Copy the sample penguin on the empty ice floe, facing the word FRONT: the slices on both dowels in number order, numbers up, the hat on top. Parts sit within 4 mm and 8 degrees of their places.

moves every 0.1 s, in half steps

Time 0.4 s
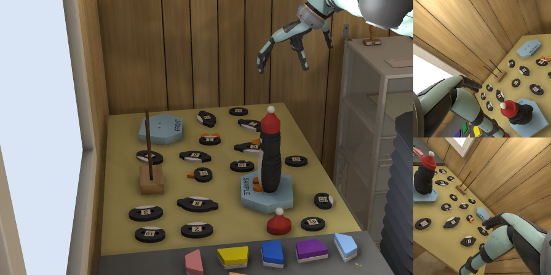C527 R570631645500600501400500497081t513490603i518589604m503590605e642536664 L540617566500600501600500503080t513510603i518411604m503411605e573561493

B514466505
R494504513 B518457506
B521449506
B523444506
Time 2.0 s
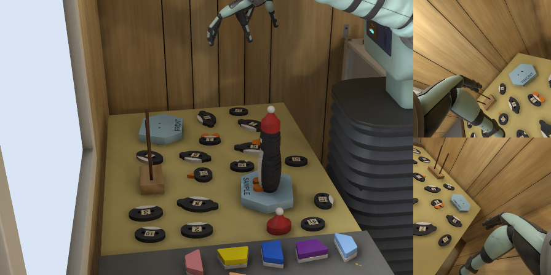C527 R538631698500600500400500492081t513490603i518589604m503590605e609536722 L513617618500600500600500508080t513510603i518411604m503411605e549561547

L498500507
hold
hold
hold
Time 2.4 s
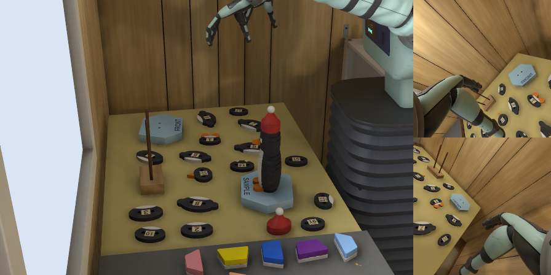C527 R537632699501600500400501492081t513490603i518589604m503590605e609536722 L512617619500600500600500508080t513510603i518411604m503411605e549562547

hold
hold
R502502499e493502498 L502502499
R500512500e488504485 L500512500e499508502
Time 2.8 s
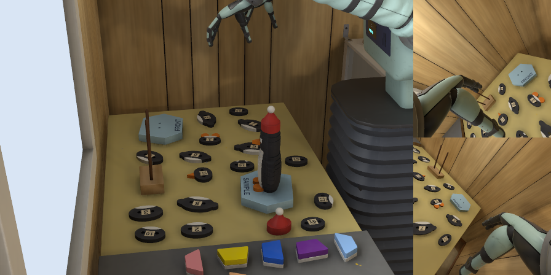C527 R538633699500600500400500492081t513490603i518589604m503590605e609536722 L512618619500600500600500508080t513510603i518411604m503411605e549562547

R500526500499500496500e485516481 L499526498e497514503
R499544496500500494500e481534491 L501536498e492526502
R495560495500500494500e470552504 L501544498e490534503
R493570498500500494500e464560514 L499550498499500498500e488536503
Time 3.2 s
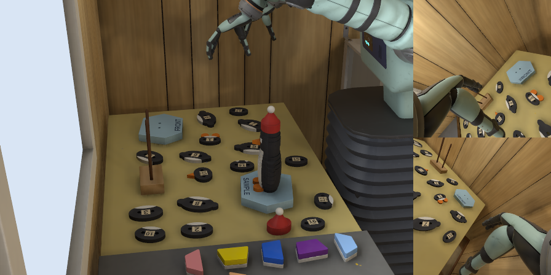C527 R536645699505600500400505492081t513490603i518589604m503590605e604544721 L512628619500600500600500508080t513510603i518411604m503411605e548567548

R494568500500500494500e464558512 L500548500e488536503
R496554499501500496500e471546500 L502538499e490534501
R495550497501500496500e472544497 L503534497e489532499
R496550495501500496500e471544493 L505532496e489532499
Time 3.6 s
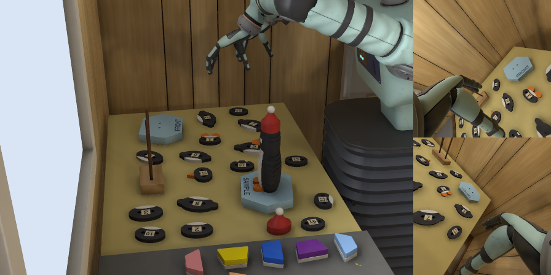C527 R535658699510600500401509492081t513490603i518589604m503590605e598555722 L512638619501600500600499508080t513510603i518411604m503411605e545574548

R495556497502500493500e467546494 L503536497e488534501
R496560499502500493500e466550497 L501538498e488534501
R495560497500500494500e466550497 L500538500e488536501
R495558497500500494500e465550495 L502536499e488534501
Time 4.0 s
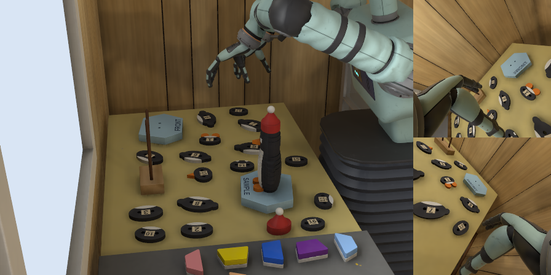C527 R533672699515599501401515492081t513490603i518589604m503590605e591566721 L511647619501600500600499508080t513510603i518411604m503411605e543582548

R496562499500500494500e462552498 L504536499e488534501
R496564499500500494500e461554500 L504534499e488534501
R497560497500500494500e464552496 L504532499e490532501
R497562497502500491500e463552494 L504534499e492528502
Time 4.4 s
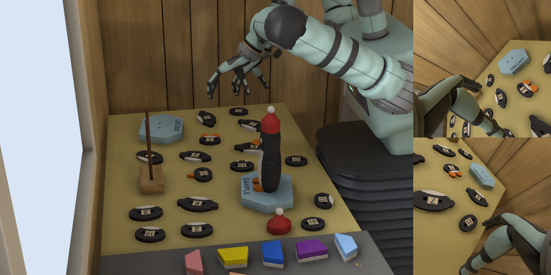C527 R532687698520598501402520492081t513490603i518589604m503590605e583577721 L512655619501600500600499508080t513510603i518411604m503411605e540588549

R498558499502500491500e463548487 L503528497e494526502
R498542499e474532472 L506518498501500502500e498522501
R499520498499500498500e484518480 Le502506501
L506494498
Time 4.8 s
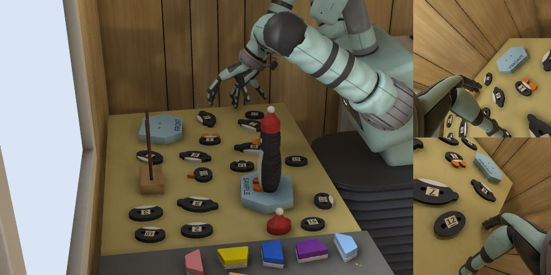C527 R531695698524597501403524492081t513490603i518589604m503590605e579584717 L512659619500600500600500508080t513510603i518411604m503411605e541592549

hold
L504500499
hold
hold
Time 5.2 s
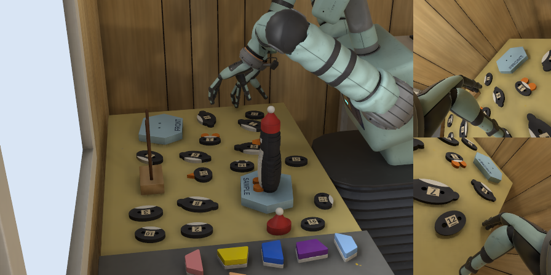C527 R531695698524597501403524492081t513490603i518589604m503590605e579584717 L512659619500600500600500508080t513510603i518411604m503411605e541591549

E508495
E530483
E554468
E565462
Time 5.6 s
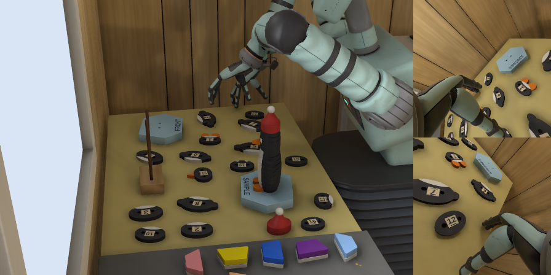C527 R531695698524597501403524492081t513490603i518589604m503590605e579584717 L512659619500600500600500508080t513510603i518411604m503411605e541591549

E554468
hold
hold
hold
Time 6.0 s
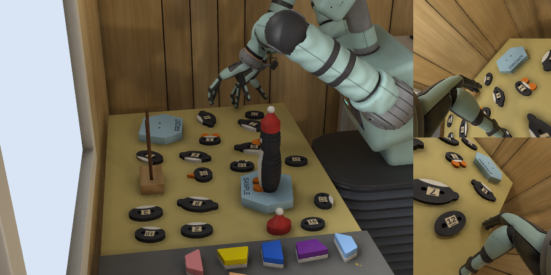C527 R531695698524597501403524492081t513490603i518589604m503590605e579584717 L512659619500600500600500508080t513510603i518411604m503411605e541591549

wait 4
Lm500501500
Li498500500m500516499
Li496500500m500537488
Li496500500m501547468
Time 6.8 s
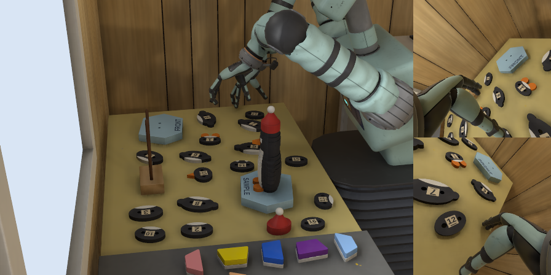C527 R531695698524597501403524492081t513490603i518589604m503590605e579584717 L512659619500600500600500508078t513510603i516411604m503429603e541591549

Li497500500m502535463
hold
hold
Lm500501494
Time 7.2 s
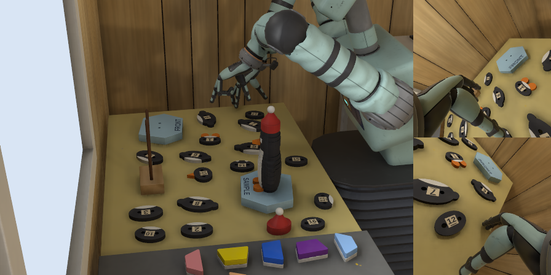C527 R531695698524597501403524492081t513490603i518589604m503590605e579584717 L512659619500600500600500508060t513511603i513411604m505464567e541591549

Lm500500496
R500494498502496502500t500506501i500494501m500494500 L502490486
R494486496502492504500t500511501i500489501m500488500e502500500 L501480466502500500500
R486476492502486506500t500511501i500487501m500488500e508500502 L499466442504500500500
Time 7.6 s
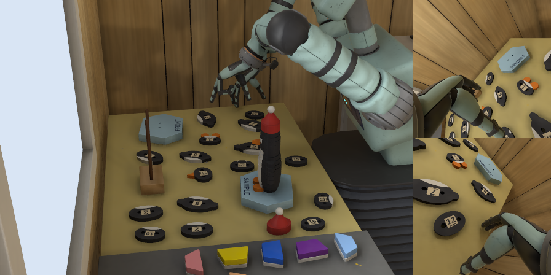C527 R530694698523597502403523489075t513495604i518582606m503584605e579584717 L512657616500600500600500508061t513511603i513411604m505464563e542591545

R478466486504480510500t500512500i500489500m500488500e512500504 L496452420506500500500
R470460483504474512500t500511500i500489500m500488500e514500504 L496444404506500500500
R468458483502472512500t500512500i500490500m500488500e512500504 L498444396510500502500
R466456481502470514500t500512500i500489500m500488500e516510516 L500446392514500502500
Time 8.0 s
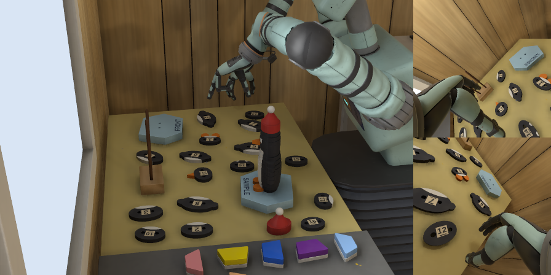C527 R524687695514599508405516472046t513509605i518568606m503568605e583583717 L511646596499600507600500507061t513511603i513411604m505464563e551592522

R464452481502470516500t500504500i500499500m500499500e523532549 L505448388518498500500
R457446475500464518500t500508499i500496499m500498499e520560574 L509454386522498500500
R447438465498454520500t500502500i500497500m500497500e504576578 L515458386526500503500
R441434451496448520500t500501500i500497500m500498500e478588570 L519466384528500503500
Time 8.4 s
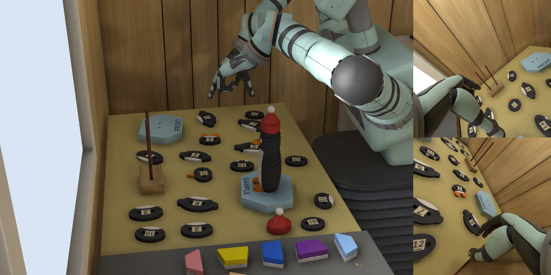C527 R513675690498600509416503446032t513518604i518562605m503563605e588594730 L512636572498597524600500508061t513511603i513411604m505464563e571601497

R435432437492448520500t500504500i500495500m500497500 L521470382528500503500
R442442429490452518500t500501500i500498500m500499500 L525474387528500501500
R453458433490462512500i500500499 L526478395526500501500
R461470433492472506500i500502500e388670517 L524484415520500502500
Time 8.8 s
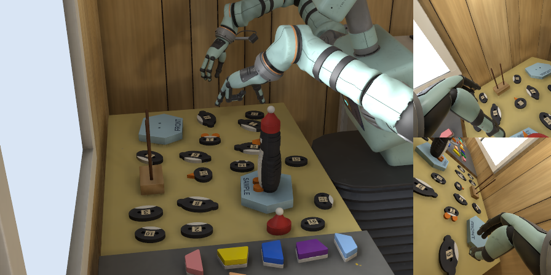C527 R499663675485599500440490420029t513519604i518559605m504561605e573622743 L516631548497590544600500508061t513511603i513411604m505464563e596614485

R460474421492474504500 L517488440514500500500
R456474403494474502500 L511492466
R454474391496476500500 L504496484502500500500
R452472387498482498500 L502498496
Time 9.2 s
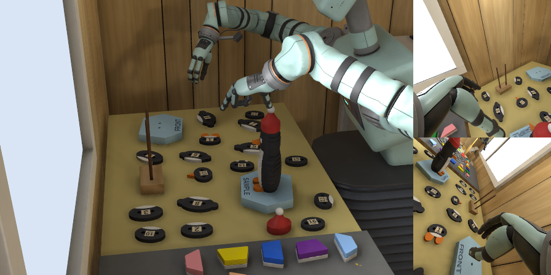C527 R489658655485599492457486411030t513518604i518561605m503561605e547642733 L518630540496587550600500508061t513511603i513411604m505464563e604617484

R452472389500488496500
R452472391502496494500
R450472391504500494500
R450472391504502494500
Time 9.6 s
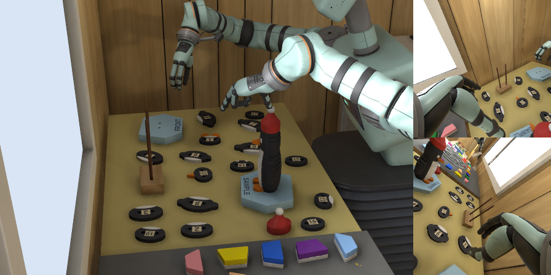C527 R477652630491599494462491408030t513518604i518561605m503561605e526640710 L518630540496587550600500508061t513511603i513411604m505464563e604617484

R450474391504504494500
R452474391502504494500
R456474391502504496500
R458478395502506496500
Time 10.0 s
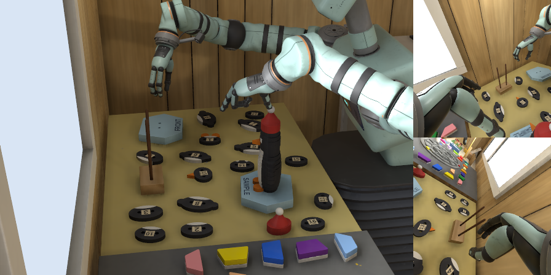C527 R467646605497600498460497408030t513518604i518561605m503561605e516632681 L518630540496587550600500508061t513511603i513411604m505464563e604617484

R460484401500506496500
R472494423498506498500
R483506454498504500500
R488508482
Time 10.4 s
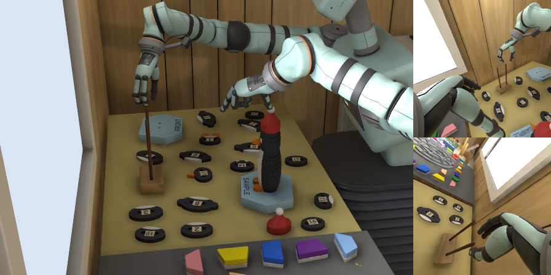C527 R460645587501600499458499409030t513518604i518561605m504561605e518626657 L518630539496587550600500508061t513511603i513411604m505464563e604617484

hold
hold
R502498504500502500500
hold
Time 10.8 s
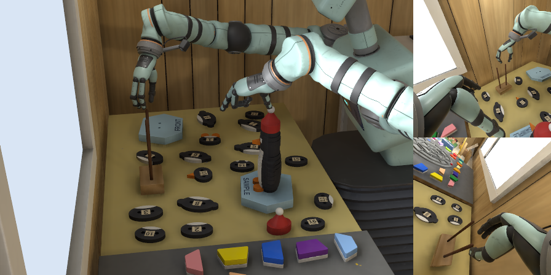C527 R459646587500600498457499409030t513518604i518561605m503561605e518626656 L518630540496587550600500508061t513511603i513411604m505464563e604617484

hold
hold
hold
hold
R504494506 L502494504
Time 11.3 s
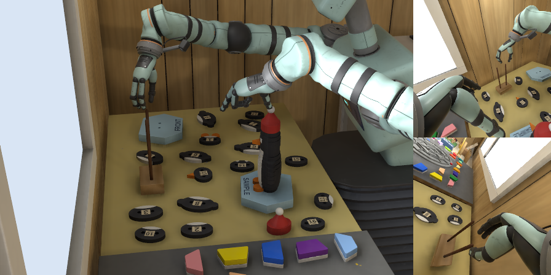C527 R459646587500600498457499410030t513518604i518561605m504561605e518626656 L518630540496587550600500508061t513511603i513411604m505464563e604617484

L504492506
R504496506
hold
hold
Rt500501500i500499500
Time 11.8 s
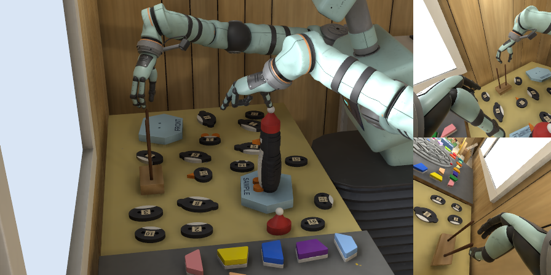C527 R459645587500600498457499410030t513518604i518561605m503561605e518626657 L518629540496587550600500508061t513511603i513411604m505464563e604617484

R504508504t500505500i500495500m500495500
R502520506i500495500
R500526504t500505500i500495500m500495500
R502528502t500504500i500495500m500495500
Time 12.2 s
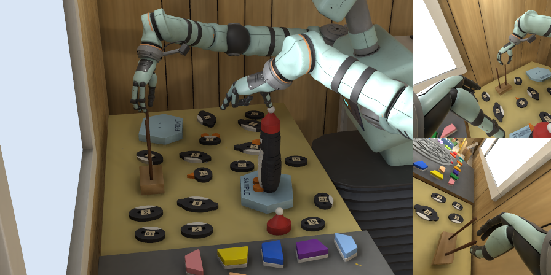C527 R459650588500600498457499410020t513523604i518556605m504556605e517629658 L518629540496587550600500508061t513511603i513411604m505464563e604617484

R504526502t500504500i500495500m500495500
R504520502t500504500i500495500m500495500
R504512504t500504500i500494500m500495500
Rt500504500i500494500m500495500
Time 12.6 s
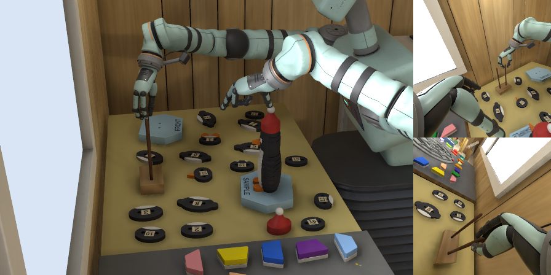C527 R459655588500600498457499410010t513528605i518550606m504550605e517633659 L518629540496587550600500508061t513511603i513411604m505464563e604617484

R504498502t500504500i500494500m500495500
Rt500505500i500494500m500495500
Rt500505500m500495500
Rt500502499i500497499m500499499
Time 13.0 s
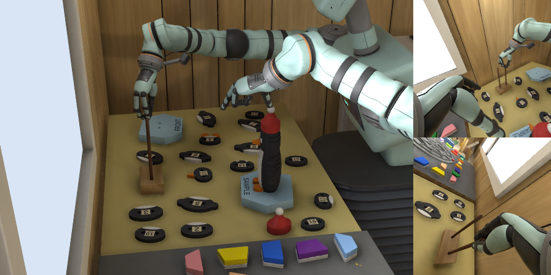C527 R459655588500600498457499410001t513531605i518544606m503545606e517633659 L519629540496587550600500508061t513511603i513411604m505464563e604617484

Rt500506498i499496498m500498499
Rt500508497i499495498m500498498
Ri500496498
Ri500496499m500496498
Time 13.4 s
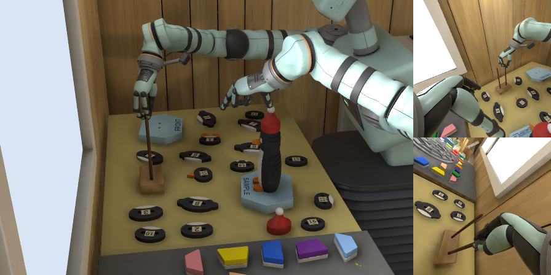C527 R459655588500600498457499410000t513533604i517541605m503546605e517633659 L518629540496587550600500508061t513511603i513411604m505464563e604617484

Ri500498499
Rm501495498
hold
R502494504
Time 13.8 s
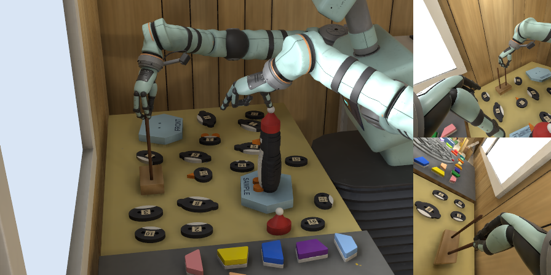C527 R459655588500600498457499410000t513533604i518541604m503546606e517633659 L518629540496587550600500508061t513511603i513411604m505464563e604617484

R502480504i500497499
R504466502
R506458502t500504499i499498499
R504456508
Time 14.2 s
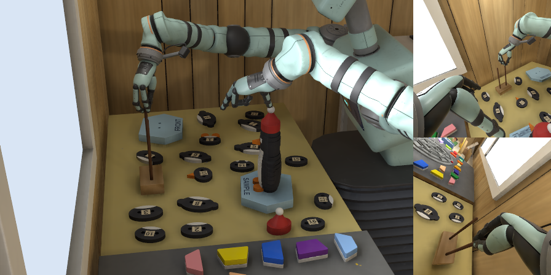C527 R459649588500600498457499410000t513533604i518541605m504546606e517629658 L518629540496587550600500508061t513511603i513411604m505464563e604617484

R503456528m500496498
R503460552
R502474584
R502490608t501506498i500498500m500495498
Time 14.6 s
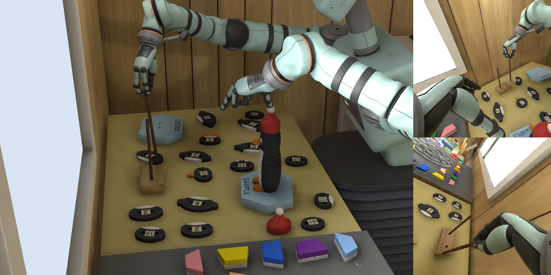C527 R459642598500600498457498410000t513533604i517540604m503546606e517627667 L518629540496586550600500508061t513511603i513411604m505464563e604617484

R501500618502500500500
R501502620t501507498i500497499e504514592
R501502620
R501502620t501508497i500496498
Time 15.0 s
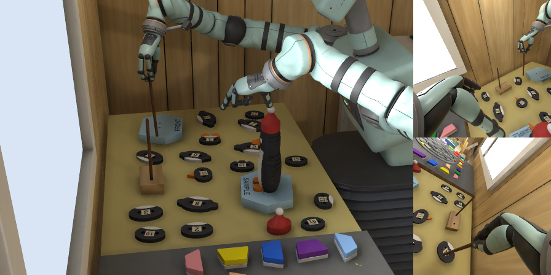C527 R459643624499600499457499410000t513533604i517540605m503545606e518631688 L518629540496586550600500508061t513511603i513411604m505464563e604617484

R501502620502500498500
R501504618 L502498502
R502508608
R502510592502500498500
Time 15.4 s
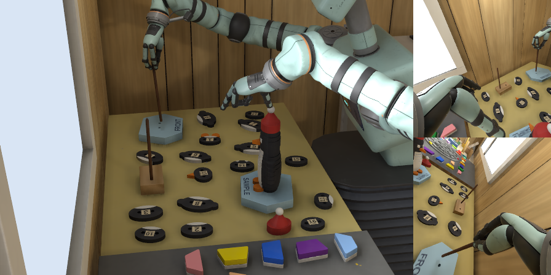C527 R460644649499600499457499410000t513533604i518541605m503545606e523634704 L518629540496587550600500508061t513511603i513411604m505464563e604617484

R501516562
R501518532t500506498i499497499
R502512512t500505498
hold
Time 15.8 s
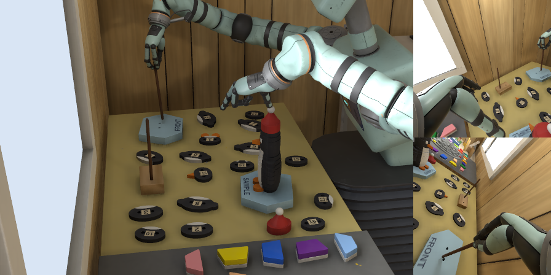C527 R460648657500600500457500410000t513533604i518541605m503545606e525636709 L518629540496587550600500508061t513511603i513411604m505464563e604617484

Ri500497499m501496498
hold
hold
hold
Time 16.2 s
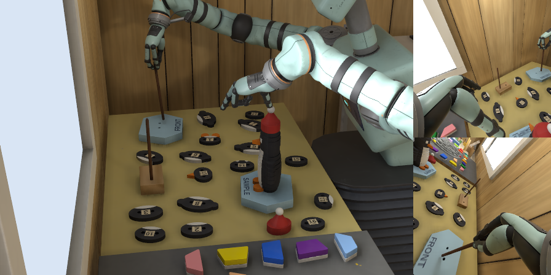C527 R460648657500600500457500410000t513532604i518540605m503545606e525636709 L518629540496587550600500508061t513511603i513411604m505464563e604617484

hold
R502498498
hold
hold
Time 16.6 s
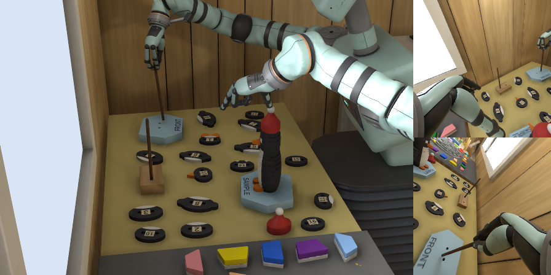C527 R459648657500600500457501410000t513532604i518540605m503545606e525636709 L518629540496587550600500508061t513511603i513411604m505464563e604617484

hold
hold
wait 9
R504498502500500502500
R502498504
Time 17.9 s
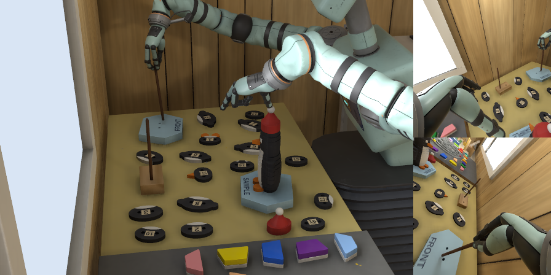C527 R460648657499600501457500410000t513532604i518540605m503545606e525636709 L518629540496587550600500508061t513511603i513411604m505464563e604617484

R502500506498500502500
R502500506498500504500
R502500508
R502500508500500504500
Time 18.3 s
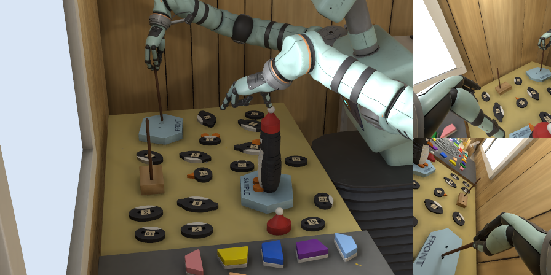C527 R459649658497600500457499410000t513532604i518540605m503545606e526637710 L518629540496587550600500508061t513511603i513411604m505464563e604617484

R502500506
R502500506500500502500
R502504504498500502500
R500506502498500502500
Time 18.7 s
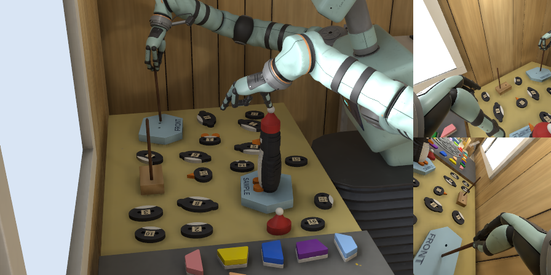C527 R459650659496600499457497410000t513532604i518540605m503545606e527638712 L518629540496587550600500508061t513511603i513411604m505464563e604617484

R500506500500500502500
R500508500
R500510500
R498508498
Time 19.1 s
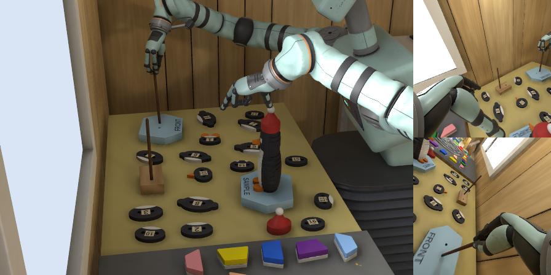C527 R458652659495600499457497410000t513532604i518540605m503545606e527640712 L518629540496587550600500508061t513511603i513411604m505464563e604617484

hold
hold
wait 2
R502486500
R502476500
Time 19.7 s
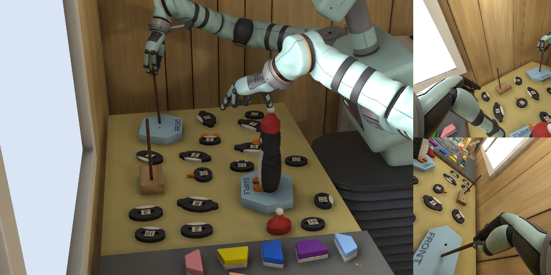C527 R458652659495600499457497410000t513532604i518540605m503545606e526639711 L518629540496587550600500508061t513511603i513411604m505464563e604617484

R502476496
R502482496
R502488498
hold
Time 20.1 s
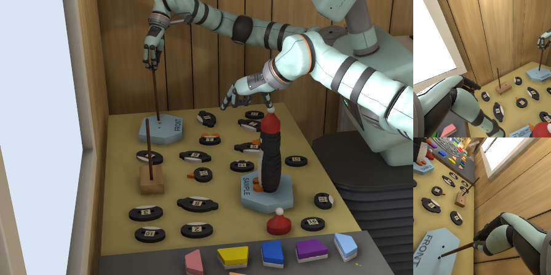C527 R458648658495600499457497410000t513532604i518540605m503545606e526637710 L518629540496587550600500508061t513511603i513411604m505464563e604617484

hold
hold
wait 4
R508502506500500502500
R512506510
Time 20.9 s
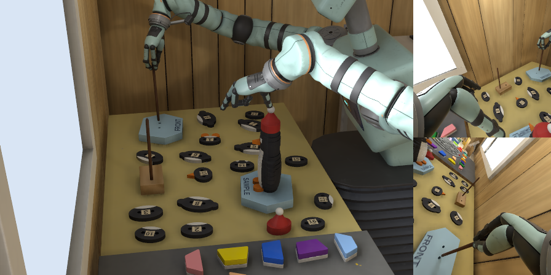C527 R458649658494600499457497410000t513532604i518540605m503545606e526638711 L518629540496587550600500508061t513511603i513411604m505464563e604617484

R510508508498500502500
R504508504
R500508502
R500508500
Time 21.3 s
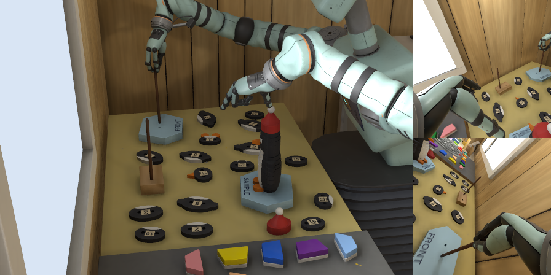C527 R459651659494600499457496410000t513532604i518540605m503545606e527640713 L518629540496587550600500508061t513511603i513411604m505464563e604617484

R500510498
R498508498
R498508498
R500508498
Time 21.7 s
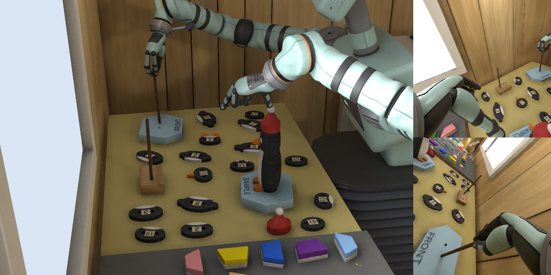C527 R458654659494600499457496410000t513532604i518540605m503545606e527641712 L518629540496587550600500508061t513511603i513411604m505464563e604617484

hold
hold
hold
R502484500
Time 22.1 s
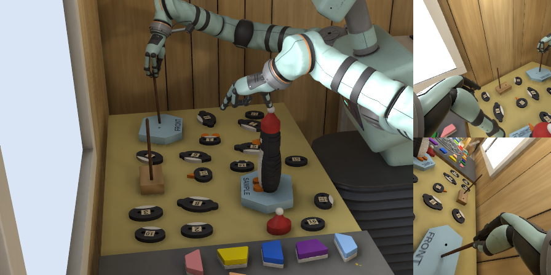C527 R458654659494600499457496410000t513532604i518540605m503545606e527641712 L518629540496587550600500508061t513511603i513411604m505464563e604617484

R504474498
R506472496
R508476496
hold
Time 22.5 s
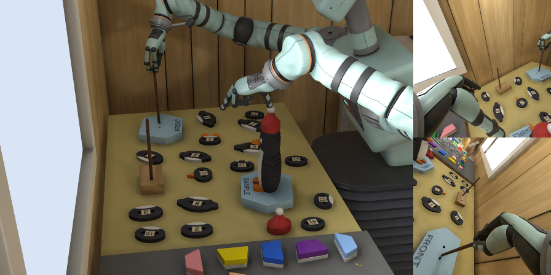C527 R459650658494600499457496410000t513532604i518540605m503545606e527639712 L518629540496587550600500508061t513511603i513411604m505464563e604617484

R504494500
hold
hold
hold
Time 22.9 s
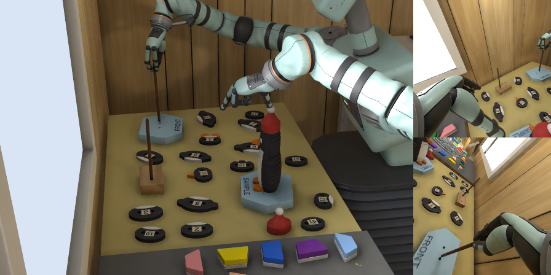C527 R459649658494600499457496410000t513532604i518540605m503545606e527638712 L518629540496587550600500508061t513511603i513411604m505464563e604617484

hold
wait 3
R504502506500500502500
R506506512
R504508510498500502500
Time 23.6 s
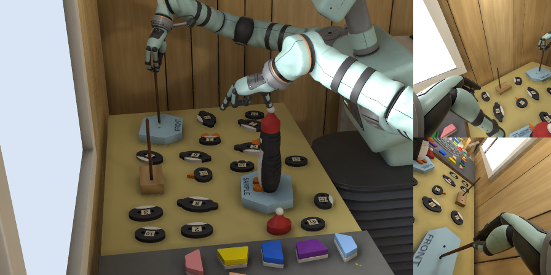C527 R459650659493600499457496410000t513532604i518540605m503545606e528639713 L518629540496587550600500508061t513511603i513411604m505464563e604617484

R500508504
R498510500
R498510500
R498512500t501507498m500496498
